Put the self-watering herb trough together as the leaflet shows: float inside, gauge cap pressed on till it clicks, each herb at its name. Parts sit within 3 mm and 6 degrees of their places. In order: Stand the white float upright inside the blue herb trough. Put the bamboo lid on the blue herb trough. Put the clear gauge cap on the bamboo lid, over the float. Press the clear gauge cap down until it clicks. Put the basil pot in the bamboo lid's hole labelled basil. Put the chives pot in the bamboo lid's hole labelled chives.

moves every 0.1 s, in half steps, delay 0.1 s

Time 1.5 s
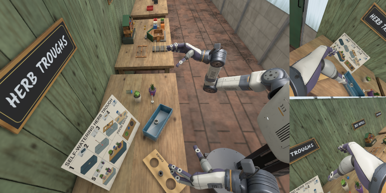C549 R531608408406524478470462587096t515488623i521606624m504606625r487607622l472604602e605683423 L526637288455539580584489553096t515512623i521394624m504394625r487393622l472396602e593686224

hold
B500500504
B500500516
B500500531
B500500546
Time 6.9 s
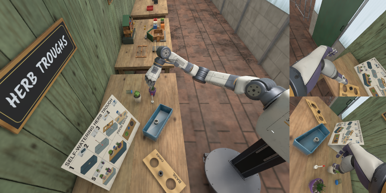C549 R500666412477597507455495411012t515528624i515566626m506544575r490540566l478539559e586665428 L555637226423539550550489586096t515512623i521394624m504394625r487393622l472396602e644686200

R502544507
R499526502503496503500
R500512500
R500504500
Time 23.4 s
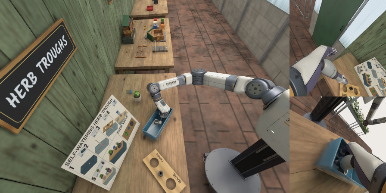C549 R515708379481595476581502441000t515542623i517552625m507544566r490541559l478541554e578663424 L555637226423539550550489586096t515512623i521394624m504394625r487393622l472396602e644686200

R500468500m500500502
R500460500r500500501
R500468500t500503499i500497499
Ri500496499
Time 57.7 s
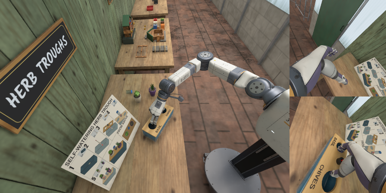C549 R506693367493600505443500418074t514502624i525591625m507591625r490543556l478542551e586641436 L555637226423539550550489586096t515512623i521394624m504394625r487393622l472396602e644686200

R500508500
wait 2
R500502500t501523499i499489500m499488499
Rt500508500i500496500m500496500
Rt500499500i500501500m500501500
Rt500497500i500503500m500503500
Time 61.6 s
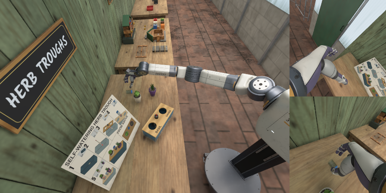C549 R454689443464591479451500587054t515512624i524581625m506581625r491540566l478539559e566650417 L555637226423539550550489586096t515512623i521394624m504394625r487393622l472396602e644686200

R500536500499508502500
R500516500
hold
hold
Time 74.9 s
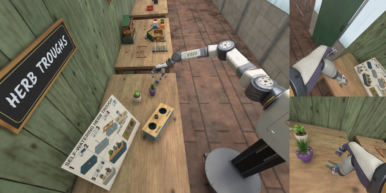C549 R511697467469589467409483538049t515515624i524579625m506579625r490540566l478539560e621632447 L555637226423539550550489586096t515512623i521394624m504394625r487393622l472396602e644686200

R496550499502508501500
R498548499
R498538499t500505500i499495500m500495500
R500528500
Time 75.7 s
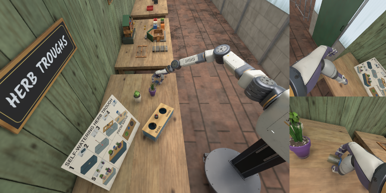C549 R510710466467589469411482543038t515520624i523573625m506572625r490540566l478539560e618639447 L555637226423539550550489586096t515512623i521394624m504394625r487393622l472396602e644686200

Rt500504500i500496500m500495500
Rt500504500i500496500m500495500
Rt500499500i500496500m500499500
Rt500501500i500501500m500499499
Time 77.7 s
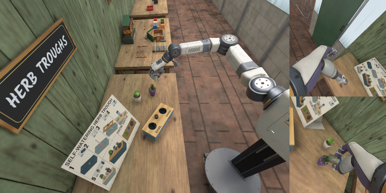C549 R507668436487599507404489473026t516525624i523567625m507566626r490541557l479540552e618621446 L555637226423539550550489586096t515512623i521394624m504394625r487393622l472396602e644686200

R494492401530460510500r500502499l500501500
R495496399530460512500
R495498399529460514500
R495500399526460517500
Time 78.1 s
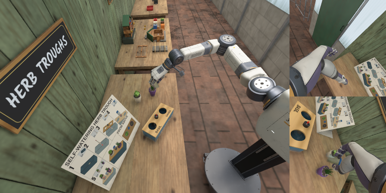C549 R506666416475594524417492445026t516525624i523567625m507566626r490543556l478542551e614621446 L555637226423539550550489586096t515512623i521394624m504394625r487393622l472396602e644686200

R495502398525460519500
R497502398523462520500
R497504398520464521500
R497508394520464523500
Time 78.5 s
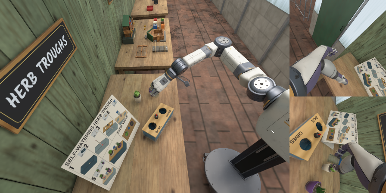C549 R504666396456584532436496423026t516525624i523567625m507566626r490543556l478542551e608623445 L555637226423539550550489586096t515512623i521394624m504394625r487393622l472396602e644686200

R496520396518466523500
R495534404514468521500
R497550432512474516500
R500558462506480513500
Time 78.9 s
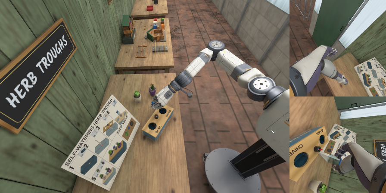C549 R503669374436571529457498410026t516525624i523567625m507566626r490543556l478542551e599628442 L555637226423539550550489586096t515512623i521394624m504394625r487393622l472396602e644686200

R501552485504490508500
R501538498501496504500
R499520502
hold
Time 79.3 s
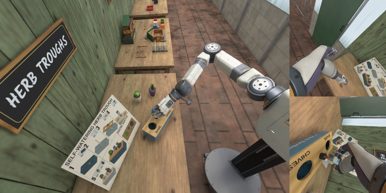C549 R502679369429566525466499406026t516525624i523567625m507566626r490543556l478542551e596630441 L555637226423539550550489586096t515512623i521394624m504394625r487393622l472396602e644686200

hold
hold
hold
R500502500503500503500
R499506502506500508500
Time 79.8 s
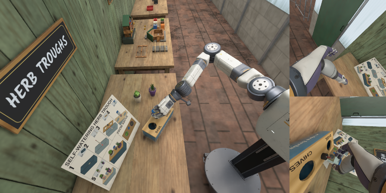C549 R502680369429566525466499406026t516525624i523567625m507566626r490543556l478542551e596630441 L555637226423539550550489586096t515512623i521394624m504394625r487393622l472396602e644686200

R500510500506500508500
R502508501
R504506499
R507502498
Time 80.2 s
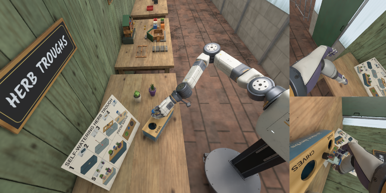C549 R502681370426562527466500406026t516525624i523567625m507566626r490543556l478542551e595631441 L555637226423539550550489586096t515512623i521394624m504394625r487393622l472396602e644686200

R509502497503500505500
R509504497505500510500
R508506496506500514500
R507508498506500521500
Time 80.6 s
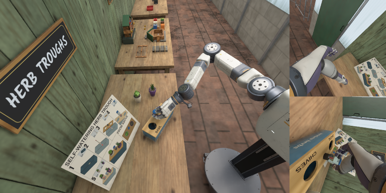C549 R504682369423558529466501406026t516525624i523567625m507566626r490543556l478542551e596630441 L555637226423539550550489586096t515512623i521394624m504394625r487393622l472396602e644686200

R505512497507500523500
R505514497508500521500
R503512499508500515500
R503512499504498508500
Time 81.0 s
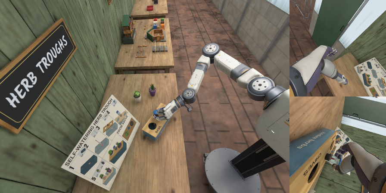C549 R505684369416544531465500406026t516525624i523567625m507566626r490543556l478542551e595631441 L555637226423539550550489586096t515512623i521394624m504394625r487393622l472396602e644686200

R500512500
R500512500
R500510500
hold
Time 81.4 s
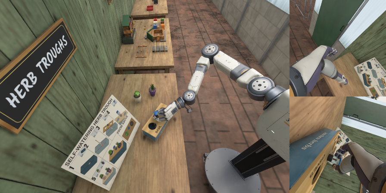C549 R505686368415542531466500406026t516525624i523567625m507566626r490543556l478542551e595632441 L555637226423539550550489586096t515512623i521394624m504394625r487393622l472396602e644686200

hold
Rt502513497i500495499m499493497
Rt501504499i500498500m500497499
Rt500499500i500501500m500501500
Rt500497500i500503500m500503500
Rt500495500i500505500m500505500
Rt500494500i500507500m500509499r500498504l501498503
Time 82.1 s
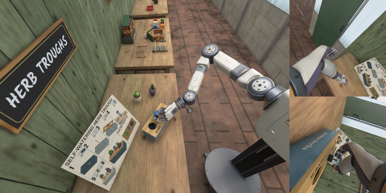C549 R505686368415542531466501406030t515523624i524569625m507568626r490543556l478542551e594632440 L555637226423539550550489586096t515512623i521394624m504394625r487393622l472396602e644686200

Rt500497500i500504500m500506499l500499503
Rm500503500r500498507l501498505
R500496500t500498500i500503500m500503500r500500504l500499503
R500482500m500502500r500500502l500500502
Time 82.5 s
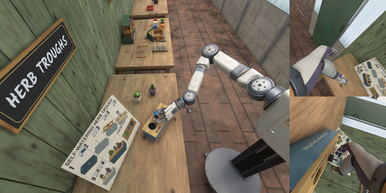C549 R505686368415542531466501406041t515519624i524575625m507575625r490541560l478540554e594632440 L555637226423539550550489586096t515512623i521394624m504394625r487393622l472396602e644686200

R500468500498502499500r500500502l500500502
R498468499496504494500r500500502
R498476499490508486500t500499500
R496484499480514472500r500500502l501500501
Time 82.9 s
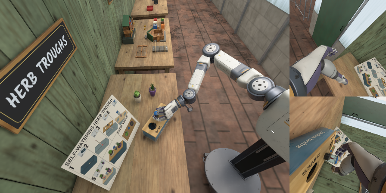C549 R505681368416544531465500406045t515517624i524577625m507577625r490541564l478540558e596631441 L555637226423539550550489586096t515512623i521394624m504394625r487393622l472396602e644686200

R496486501470522463500l501500501
R494484500463524459500
R495486503459526459500r500499501l500499501
R495486503455526462500
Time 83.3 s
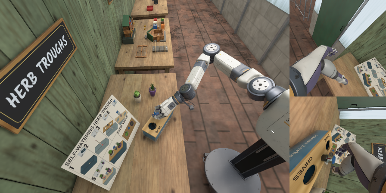C549 R504679369433568531452492413046t515516624i524577625m507577625r490541565l479540559e595631441 L555637226423539550550489586096t515512623i521394624m504394625r487393622l472396602e644686200

R494488504453526464500
R494490504450526467500
R496490507450526471500
R498490508451524476500
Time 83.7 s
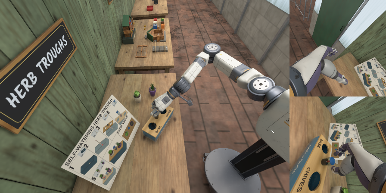C549 R504677369458590514433480428046t515516624i524577625m507577625r490540566l478539559e595630441 L555637226423539550550489586096t515512623i521394624m504394625r487393622l472396602e644686200

R497492510452524478500e518494510
R497494510457520484500e518498508
R498494508466516489500
R500496506475512492500
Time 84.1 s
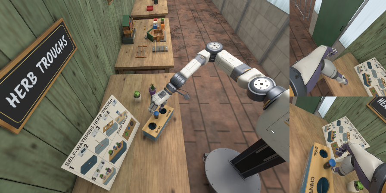C549 R504676369473595488419470449046t515516624i524577625m507577625r490540566l478539559e598629442 L555637226423539550550489586096t515512623i521394624m504394625r487393622l472396602e644686200

R499498504484508497500
R499500502492504499500
hold
hold
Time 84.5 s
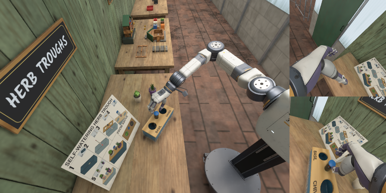C549 R504675370475594477415467458046t515516624i524577625m507577625r490540566l478539559e600628443 L555637226423539550550489586096t515512623i521394624m504394625r487393622l472396602e644686200

hold
Rt505502501i500504500m500501500
Rt529517498i501520499m500513503r500499505l501500501
Rt549539486i502541491m499539500r498509535l500500514
Rt548558468i503553478m499560488r493552554l492523541
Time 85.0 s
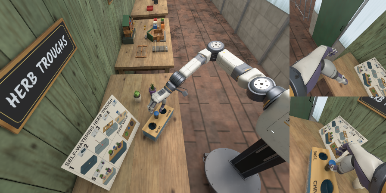C549 R504675370475594477415467459048t533525625i524590625m507585627r490539570l479538560e600628443 L555637226423539550550489586096t515512623i521394624m504394625r487393622l472396602e644686200

Rt520566456i502541477m498558476r492596530l482564537
Rt492553462i500521485m498536478r494589500l478581509
Rt485530478i500509491m499515487r499555478l487561486
Rt492508495i499501500m500503497r500518487l497521488
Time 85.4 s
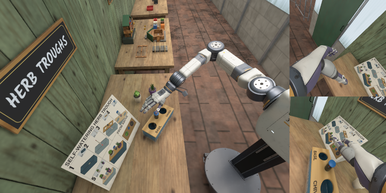C549 R504675370475594477415467458032t565597578i526638602m504650606r482632609l459608597e600628443 L555637226423539550550489586096t515512623i521394624m504394625r487393622l472396602e644686200

Rt498494506i494479517m499478515r501498502l501504496
Rt494479513i490444528m499431520r503452519l503480512
Rt482465512i492421521m501401487r506410500l511441509
Rt470456501i497434507m502420458r507412461l517424481
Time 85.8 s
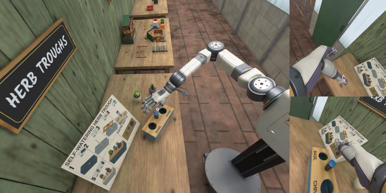C549 R504675370475594477415467458000t555589586i518604624m503604625r484612618l461608597e600628443 L555637226423539550550489586096t515512623i521394624m504394625r487393622l472396602e644686200

Rt471462495i500463498m503462456r505449451l514444459
Rt480476492
Rt492491497m500498493l503497486
Rt496497497m500500495r500500494l501500495
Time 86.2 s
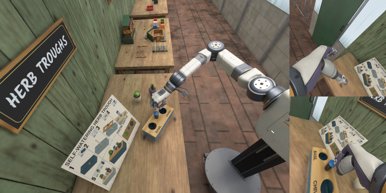C549 R504675370475594477415467458000t524547582i516553626m506544579r490540572l477539563e600628443 L555637226423539550550489586096t515512623i521394624m504394625r487393622l472396602e644686200

R500502500t498498498i501497499m500500496
R501506498
R503512499i500497499
R503514499
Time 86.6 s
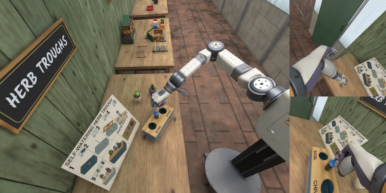C549 R504676370475594477415467458000t521544580i517549625m506544575r490540567l478539560e600628443 L555637226423539550550489586096t515512623i521394624m504394625r487393622l472396602e644686200

R500512500
R500512500i500499500
R500512500
R500512500
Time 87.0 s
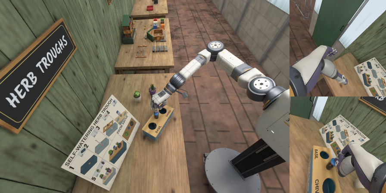C549 R504679370475594477415467458000t521544580i517548625m506544575r490540567l478539560e600629443 L555637226423539550550489586096t515512623i521394624m504394625r487393622l472396602e644686200

R500512500
R500518500
R500522500
R500526500
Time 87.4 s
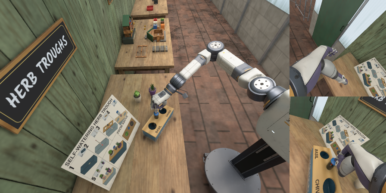C549 R504679369473594477416466459000t521544580i517549625m506544575r490540567l478539560e600629443 L556637226423538550550489586096t515512623i521394624m504394625r487393622l472396602e644686200

R498530499
R497534501
R499540502i500499500
R498544499
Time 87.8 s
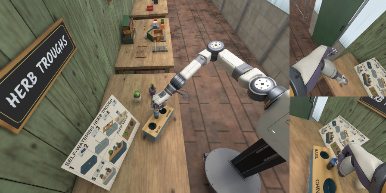C549 R504679369472593476416464459000t521544580i517548625m506544575r490540567l478539560e600629443 L556637226423538550550489586096t515512623i521394624m504394625r487393622l472396602e644686200

R498548499
R496554499i500498499
R491506501501500498500
Ri501497499
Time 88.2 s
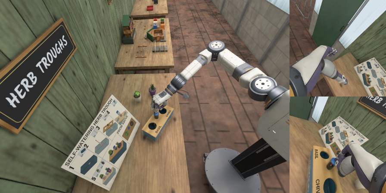C549 R505679370471593476417463459000t521544580i517550625m506544575r490540567l478539560e600629443 L557636226422538550550489586096t515512623i521394624m504394625r487393622l472396602e644686200

Ri500499500
Ri500501501
hold
hold
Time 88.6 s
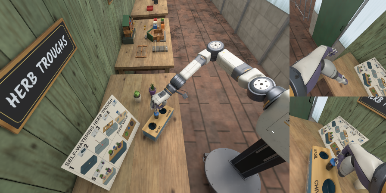C549 R504679370471593476416464459000t521544580i517547624m506544575r490540567l478539560e600629443 L556637226423538550550489586096t515512623i521394624m504394625r487393622l472396602e644686200

R496486499
R496464501503500499500i499500500
R487438515509502499500i500501500
R479430533516502497500
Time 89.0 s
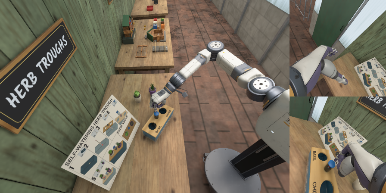C549 R503675370472593477416465459000t521544580i517547624m506544575r490540567l478539560e600628443 L555637226423539550550489586096t515512623i521394624m504394625r487393622l472396602e644686200

R459444562523504495500i500501500
R440466588527504494500i500502501
R428486601532506493500i499502501
R427496602534506492500
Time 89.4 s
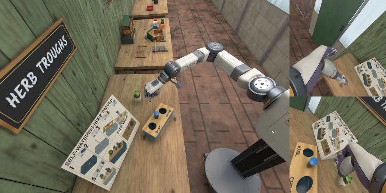C549 R494665385475597494414475456000t521544580i518546624m506544575r490540567l478539560e597629442 L555637226423539550550489586096t515512623i521394624m504394625r487393622l472396602e644686200

R429502603534506492500
R429506601534506492500
R433516598532506493500
R438530587529506495500
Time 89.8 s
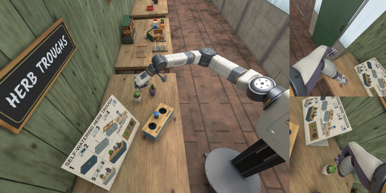C549 R479665407482597517411491455000t521544580i517548624m506544575r490540567l478539560e587634437 L555637226423539550550489586096t515512623i521394624m504394625r487393622l472396602e644686200

R453544567524506497500
R469554543518504497500e480508485
R487548521511502499500
R496534507
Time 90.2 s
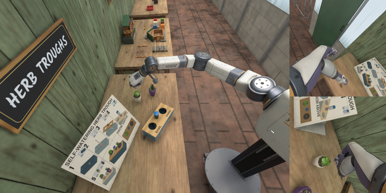C549 R471674419486594531410500457000t521544580i517548624m506544575r490540567l478539560e579638431 L555637226423539550550489586096t515512623i521394624m504394625r487393622l472396602e644686200

R500520500
hold
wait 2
Rt500500502i500503501
Rt499499515i499517504m500501511r500499504l500500501
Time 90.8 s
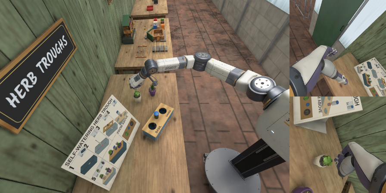C549 R471678420485593532409500458000t521544580i517548624m506544575r490540567l478539560e579638431 L555637226423539550550489586096t515512623i521394624m504394625r487393622l472396602e644686200

Rt497483537i500538504m499512532r499501524l501497514
Rt495455541i502548500m498541547r497527550l499510538
Rt495450527i504535497m498554538r497554550l495543546
Rt497462507i504523495m499544517r498563528l493566527
